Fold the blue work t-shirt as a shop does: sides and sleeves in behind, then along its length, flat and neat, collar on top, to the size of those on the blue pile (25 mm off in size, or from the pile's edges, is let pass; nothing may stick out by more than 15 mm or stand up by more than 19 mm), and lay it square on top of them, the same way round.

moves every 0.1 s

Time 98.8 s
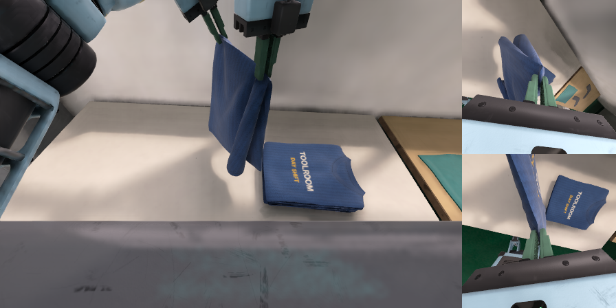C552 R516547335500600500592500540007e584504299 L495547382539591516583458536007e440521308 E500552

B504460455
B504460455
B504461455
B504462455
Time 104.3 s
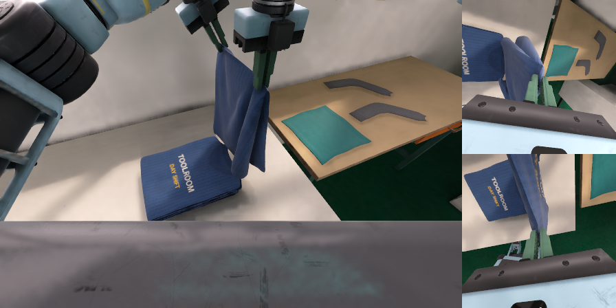C552 R516552336500600500592500539006e584507301 L496553384541590516583456535007e438526310 E500552

R500516502 L501516503502501499500
R500514502500501500500 L500514502501500499500
R499511501 L499511501
R498509500 L499509500500500499500
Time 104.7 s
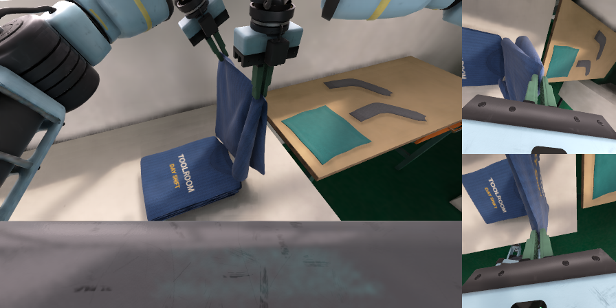C552 R516559337500600500593500538006e585510302 L496559385542589517582454534007e435530310 E500552

R498509499 L498509500
R498510499 L498509499501500499500
R498509499 L498509499
R494506498 L494507498500500499500
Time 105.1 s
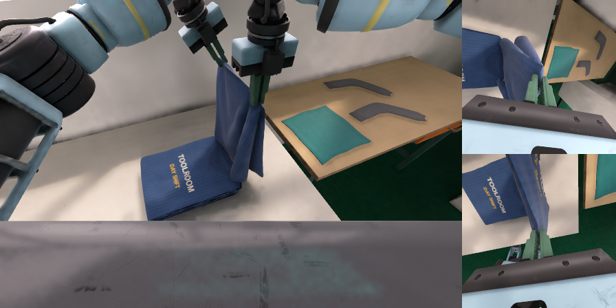C552 R515563337500600500593500538006e585512303 L495563385543588518582453533007e432532311 E500552

R490504496 L490504496
R488503495 L488502495
R488503495 L487502495
R488503495 L488503495500500499500
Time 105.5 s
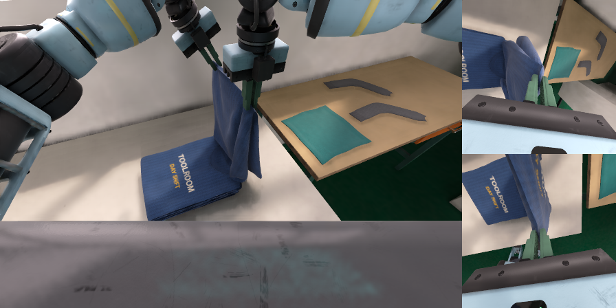C552 R511565335500600500593500538006e581512304 L491565383544588518581453534007e425534310 E500552

R488503495 L488503494
R488502495 L488503494
R487502495 L488502495501500499500
R486504494 L486503495
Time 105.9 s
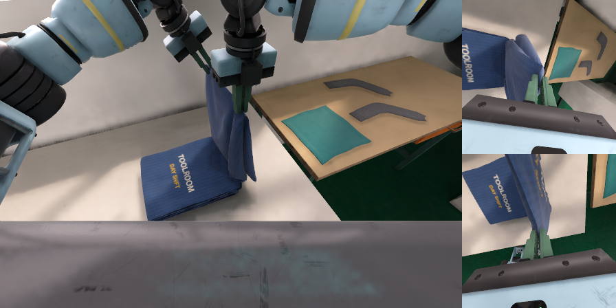C552 R505566333500600500593500538006e577512305 L485567381545587519581451534007e417536309 E500552

R485505494 L485505494
R484505494 L484506493
R484505494 L484506493
R484506493 L484505493
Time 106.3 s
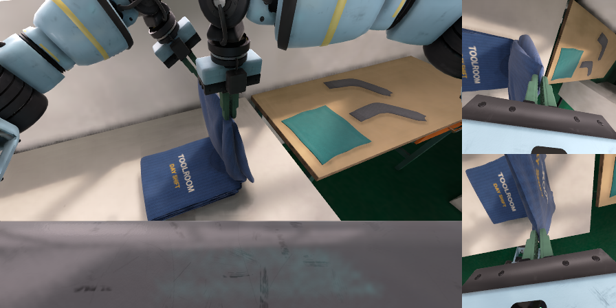C552 R498569330500600500593500538006e572513306 L479569378545587519581451533007e409539306 E500552

R484506493 L484505493500501499500
R484505493 L484505493
R484506494 L484506494500500499500
R485508494501500500500 L485508494
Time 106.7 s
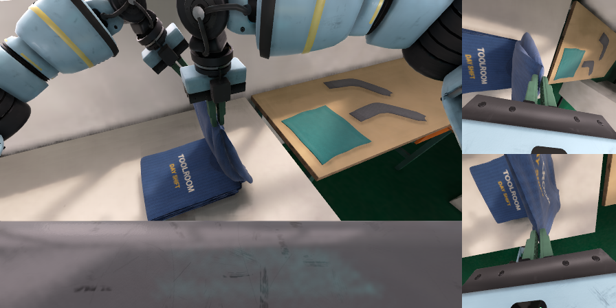C552 R491571327500600500593500538006e566514306 L472571375546587519580450533007e402541303 E500552

R486511494501500499500 L485511494501500499500
R486512494e484500500 L486512494
R486512494500500499500e484501500 L486512494500500499500
R486511494 L486511494500500499500
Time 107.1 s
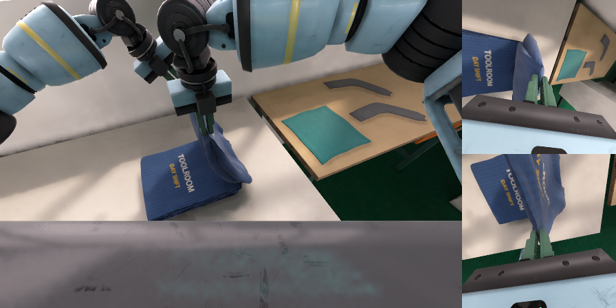C552 R485576325501600501592499538006e560515307 L466576373547586520579449533007e395544300 E500552

R486512494501500499500 L486512494500500499500
R486512494 L486511494501500499500
R486511495500500499500 L486511494501500499500
R487511495500500499500 L487512495
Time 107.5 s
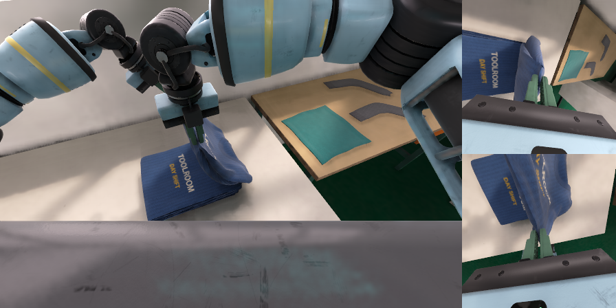C552 R479581322503600501592497538006e553517307 L459581370549585520579447532007e389548296 E500552

R488511495501500499500 L488511496500500499500
R489512496501500499500 L489511495
R489512495 L489511495
R489512495500500499500 L489512495
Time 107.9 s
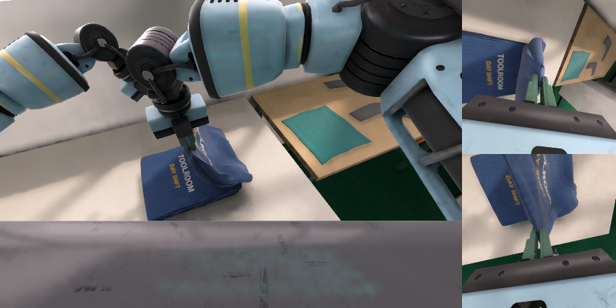C552 R474587320504600502592495538006e547520307 L454586368549584521578446532007e385550292 E500552

R489511495501500499500 L489512495500501499500
R489511496501501499500 L488512496
R489511496 L489511496501500499500
R490511496500500499500 L490510496
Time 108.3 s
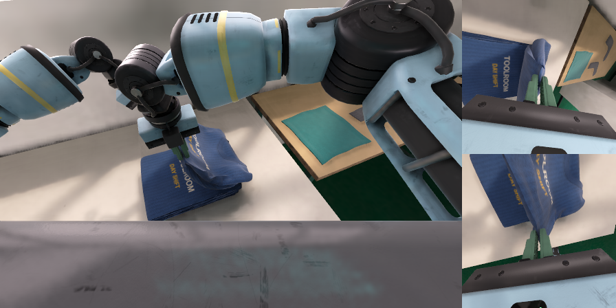C552 R469592318506600503592494538006e541522306 L450592366551584521578445532007e381553289 E500552

R492509497 L492509496
R492508497501500499500 L492508497
R493508497 L492508497500500499500
R492508496500500499500 L492508497
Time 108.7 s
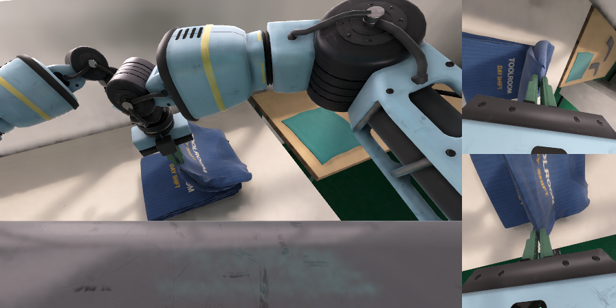C552 R466595317507600503592492538006e537524305 L446595365551583521577445532007e379555286 E500552

R493508497 L493508497
R495505498 L496505498
hold
hold
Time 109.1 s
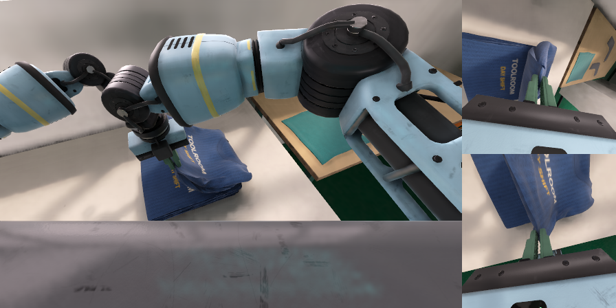C552 R464598316508600503592491538006e534526304 L444598364551583521577444532007e378556285 E500552

hold
hold
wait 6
R501500500
R502500501 L502500501 B500501500
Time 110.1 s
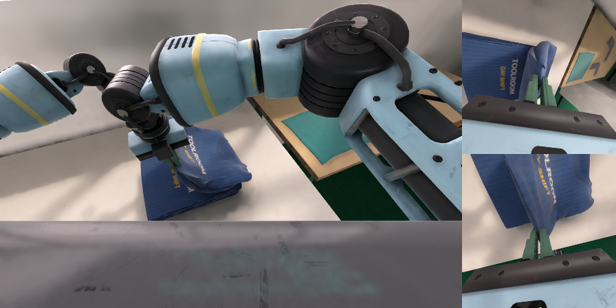C552 R464598316508600503592492538006e535526305 L444598364551583521577444532007e378556285 E500552

R503500501 L504500501 B499503501
R504500502 L505500502 B498504501
R505500502 L505499502 B498505501
R507500502 L507499502 B498506501
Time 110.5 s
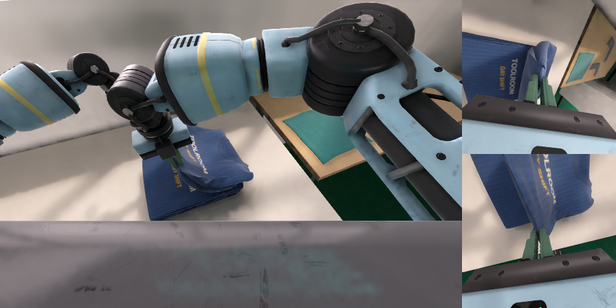C552 R466598317508600503592492538006e536526305 L446598365551583521577444532007e379556286 E500552

R509500503 L509500503501501499500 B498507502
R510500503500501500500 L510500504 B497508502
R510500503 L511500504 B497509502
R511499504 L512499504 B497510502
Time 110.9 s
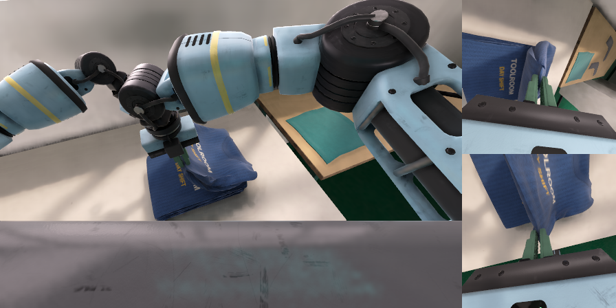C552 R470598318508600503593492537006e540525306 L451598366552583521577444531007e381556288 E500552

R513499505 L513500505e509496509 B496511503
R514500505500501500500 L515500506500501500500 B496512503
R514500504 L515500505 B496513503
R515500504 L516500505 B495514503
